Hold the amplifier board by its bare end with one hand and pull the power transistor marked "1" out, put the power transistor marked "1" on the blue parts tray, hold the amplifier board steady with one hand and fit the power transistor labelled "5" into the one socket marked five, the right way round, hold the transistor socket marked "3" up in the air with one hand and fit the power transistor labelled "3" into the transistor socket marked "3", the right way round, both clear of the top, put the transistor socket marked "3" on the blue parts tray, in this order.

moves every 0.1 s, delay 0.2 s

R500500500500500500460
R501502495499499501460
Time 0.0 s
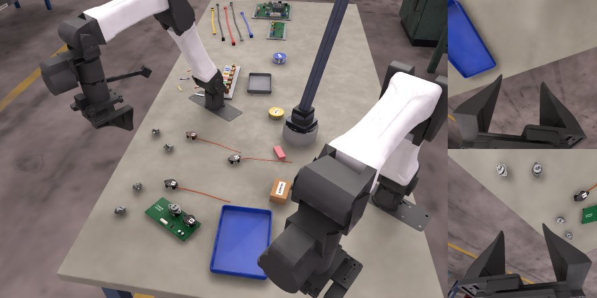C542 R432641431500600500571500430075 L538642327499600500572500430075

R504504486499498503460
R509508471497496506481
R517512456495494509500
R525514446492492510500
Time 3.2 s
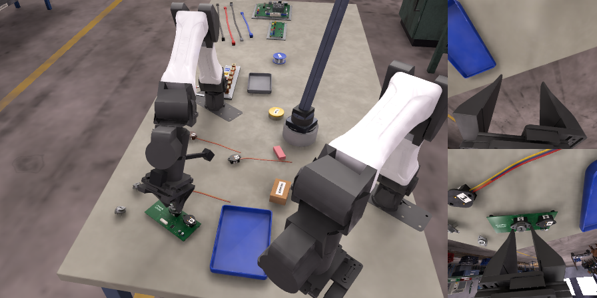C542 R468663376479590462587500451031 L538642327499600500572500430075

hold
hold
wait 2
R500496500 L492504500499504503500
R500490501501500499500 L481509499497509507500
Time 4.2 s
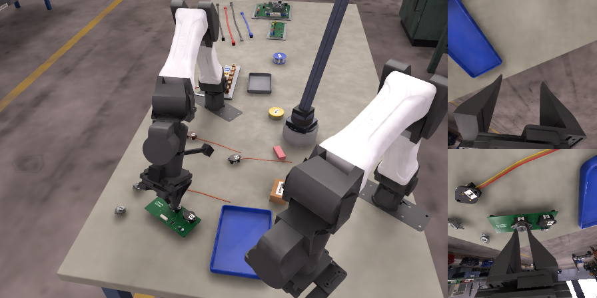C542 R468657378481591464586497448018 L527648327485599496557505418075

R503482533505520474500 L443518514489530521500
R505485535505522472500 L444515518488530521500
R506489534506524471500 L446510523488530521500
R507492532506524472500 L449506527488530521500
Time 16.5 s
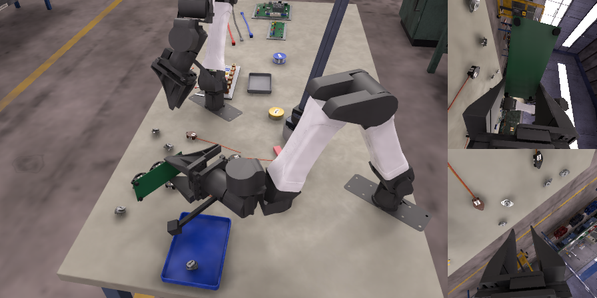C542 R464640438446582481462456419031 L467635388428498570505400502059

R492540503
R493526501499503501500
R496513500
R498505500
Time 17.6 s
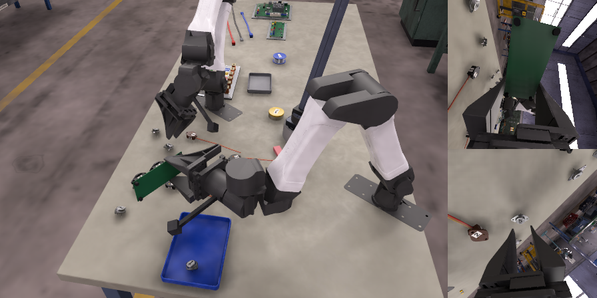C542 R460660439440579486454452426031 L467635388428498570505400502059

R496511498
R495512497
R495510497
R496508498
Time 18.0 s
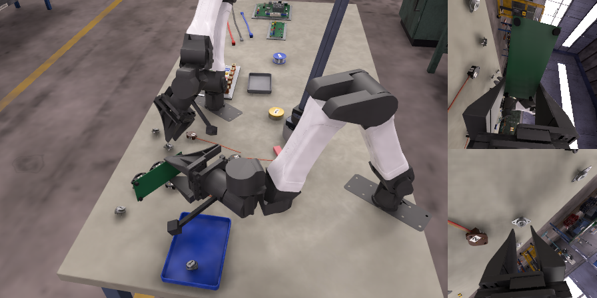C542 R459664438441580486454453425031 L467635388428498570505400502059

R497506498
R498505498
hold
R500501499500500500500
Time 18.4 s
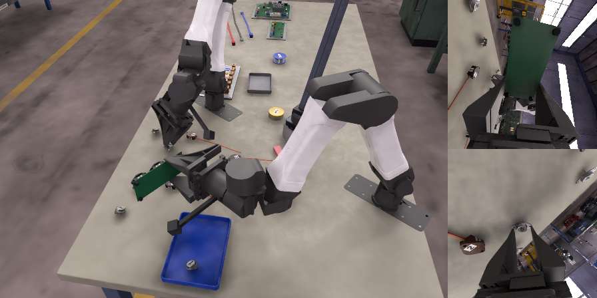C542 R457666438441580486454453425031 L467635388428498570505400502059

R500501499500500500469
hold
R501502501
hold
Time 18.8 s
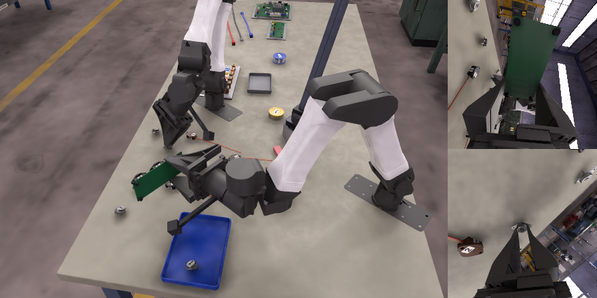C542 R457666437441579486454452425018 L467635388428498570505400502059

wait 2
R501497502
R502492501501500498500
R506487494500499493500
R510486485500497487500
R517491474498494478500
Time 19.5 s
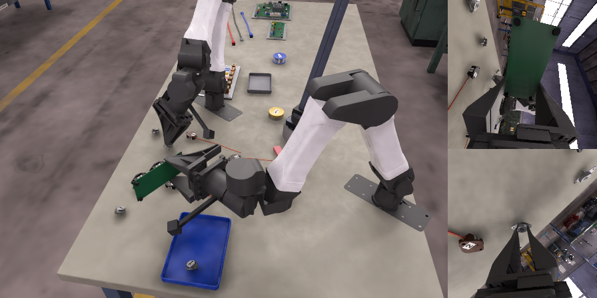C542 R458664437442580487453454425018 L467635388428498570505400502059

R522495466496493470500
R523495461493492466500
R520491458491492464500
R515486456489492464500
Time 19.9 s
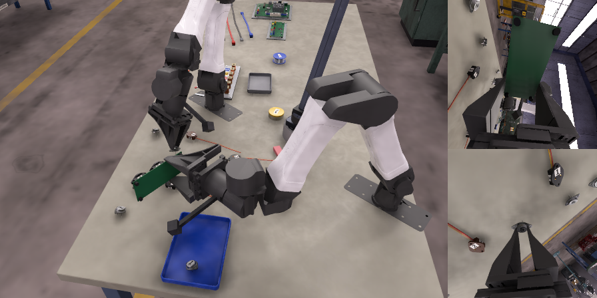C542 R465661425476595478446468422018 L467635388428498570505400502059

R510481456486493465500
R503477458484495466500
R497473459482496466500
R488469463480497468500
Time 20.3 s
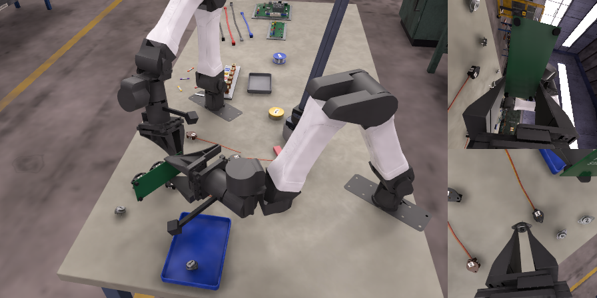C542 R469654408522590461441480422018 L467635388428498570505400502059

R480466467477498469500
R473467472476500471500
R469469476476501473500
R474475480481501479500
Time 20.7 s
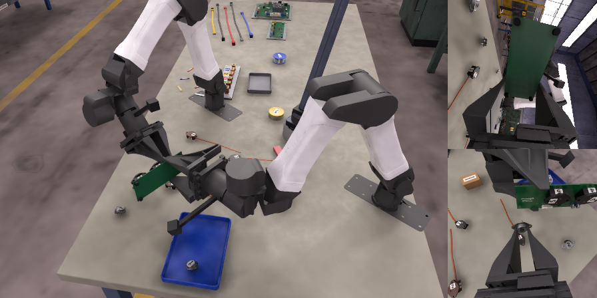C542 R462642395554559440436483425018 L467635388428498570505400502059

R484482484486501485500
R495490488
R502496491497501497500
hold
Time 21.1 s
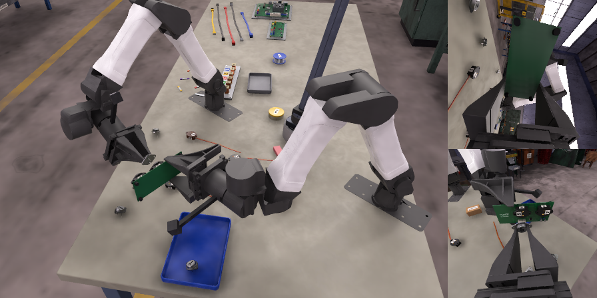C542 R456635389563534430431482430018 L467635388428498570505400502059

R502499498
hold
hold
hold
hold
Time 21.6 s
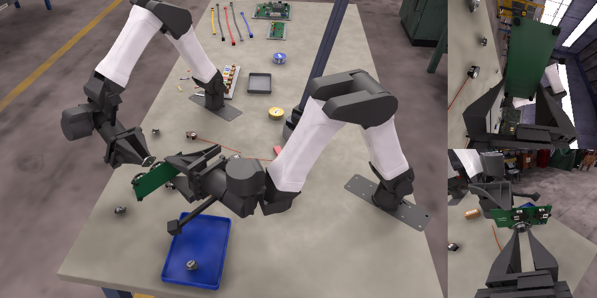C542 R456635388563534430431482430018 L467635388428498570505400502059

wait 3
R502499498
R504499497
R505499496
R505500497500500501500
R504500498
hold
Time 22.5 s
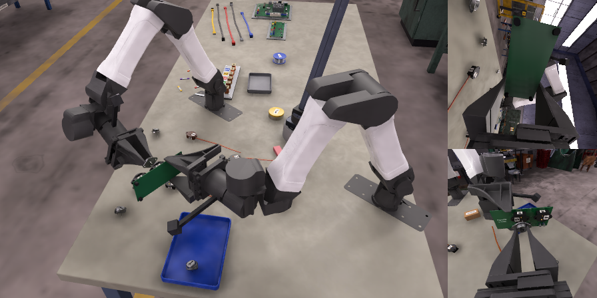C542 R458635387563533430431482430018 L467635388428498570505400502059

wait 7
R500499499
R501499498
R502499498
R503500498
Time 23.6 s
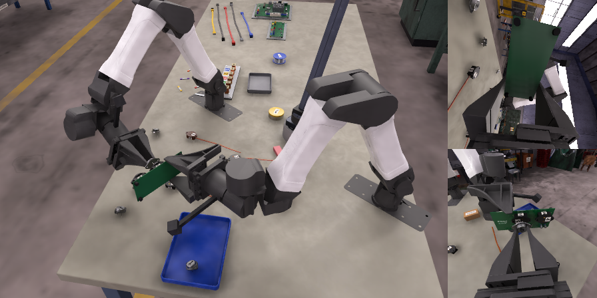C542 R459635386562534430431482430018 L467635388428498570505400502059

R503500497
R504500496
hold
hold
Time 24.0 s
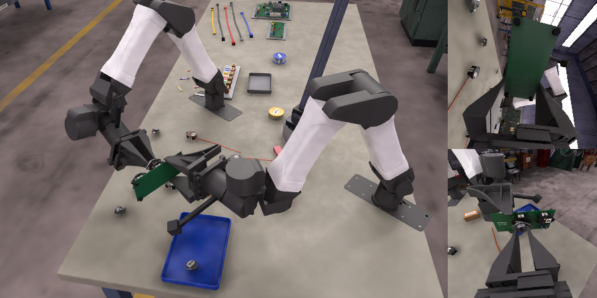C542 R459635385562534429431482430018 L467635388428498570505400502059

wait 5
R504499498500499499500 L501499504499502501500
R507498496500498498500 L503499507499503501500
R509497495499497498500 L504500510500505501500
R510496495498497499500 L505500515500507500500
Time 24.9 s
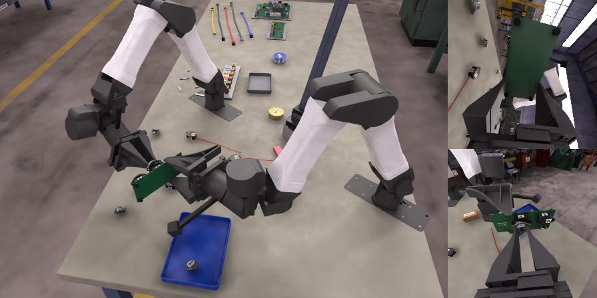C542 R460635385562534429431482430018 L467635388428498570505400502059

R511495496498497499500 L506500519499509500500
R512495497498496498500 L507500523499511500500
R511495497
R509495498498497498500 L507500520
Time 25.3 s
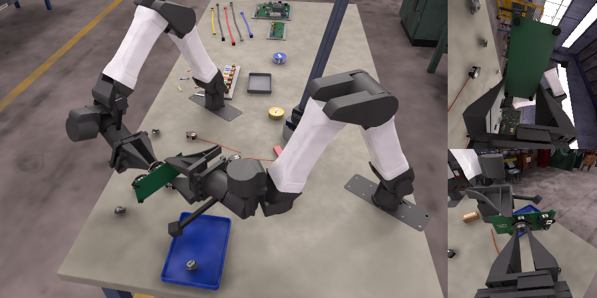C542 R461635383563534430432482429018 L467635389429498570505400502059

R505497499499498498500 L504500512499506500500
R501499499500500499500 L501500504499502500500
R499500500501501499500 L500500498500499501500
R497501500501501499500 L499499493500497501500
R498500500501501499500 L498498493
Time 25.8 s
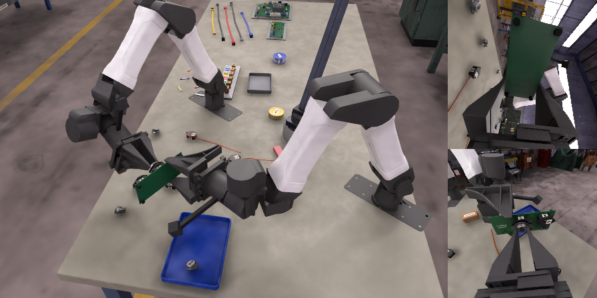C542 R461635383563534430432482429018 L467635389429498570505400503059

hold
R501499500500500499500 L499498501499500501500
R502499499 L500497504499501501500
R502498499 L500498502
L500498501
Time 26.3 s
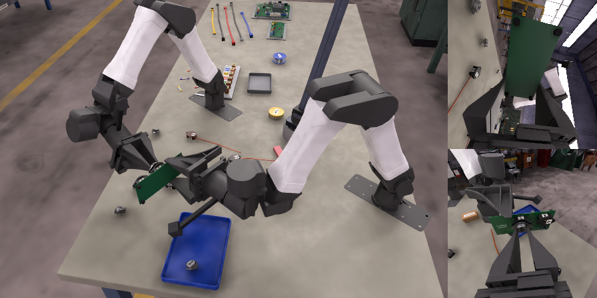C542 R461635384563534430431482430018 L467635388428498570505400502059

L500498501
hold
L500498501500500501510
L500498501500500501508
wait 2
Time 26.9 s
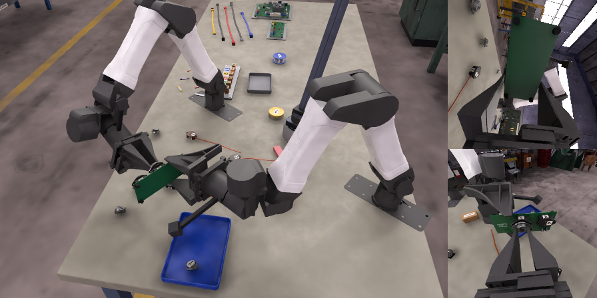C542 R461635383563534430431482430018 L467635388428498570505400502067

hold
L498499498
L496499496
L495499495
L494500494
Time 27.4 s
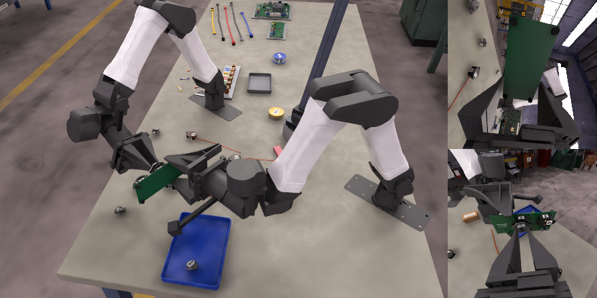C542 R461635383563534430431482430018 L467634387428498570506400502067

L494500493
L495500494
hold
hold
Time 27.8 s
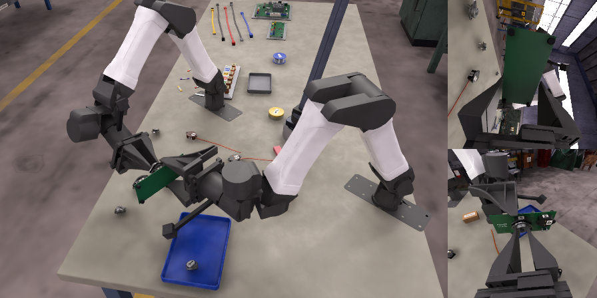C542 R461635383563534430431483430018 L465634385428498570505400502067

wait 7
L500501498
L500502497
L500501496
L500501497500500501500
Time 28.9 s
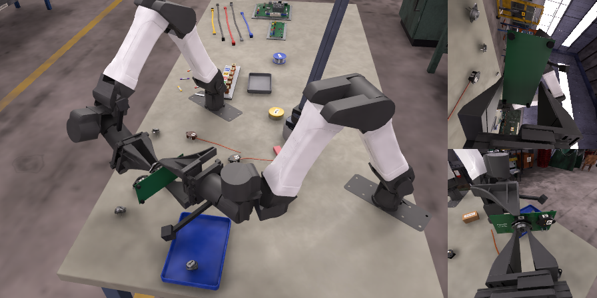C542 R461635383563534430431483430018 L465635384428498570505400502067

L500501498
hold
hold
L500500500500500500460
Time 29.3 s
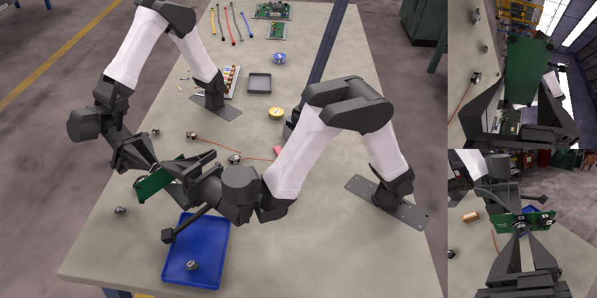C542 R461635383563534430431483430018 L465635383428497569506400502067

L500500500500501500460
L500500500500501500460
L500500500500500500490
L500500500500500500490
L500500499500500500490
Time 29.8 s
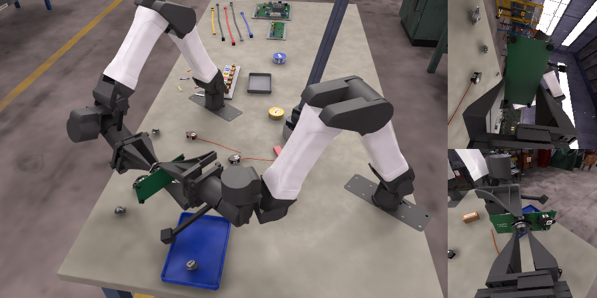C542 R461635383563534430431483430018 L465635383428497570506400502059

L500500500
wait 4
R502498499500500500500 L501500503500501500500
R504498497 L501499506500502500500
R506498497500499500500 L502500508500503500500
R508497497499498500500 L503500511499505500500
R510495497498497499500 L504499515499507500500
R512495497 L504499518500508500500
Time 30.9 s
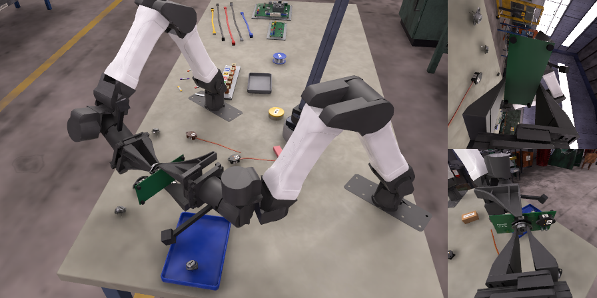C542 R462635383563535430431483430018 L465635384429497570506400502059

R511495497498497499500 L504500518500508500500
L504499516
R504497499498498499500 L502499508499504501500
R499498500499500500500 L501500500499500500500
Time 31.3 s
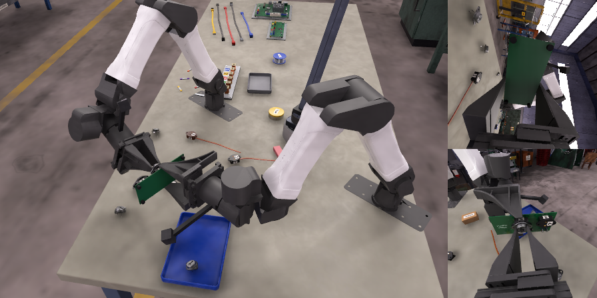C542 R463635382563535431431483429018 L465635385430497571506400502059

R497499501500501500500 L500500495500498500500
R496500501500501500500 L499500491500496501500
R496500501500501500500 L499499492
L499499496
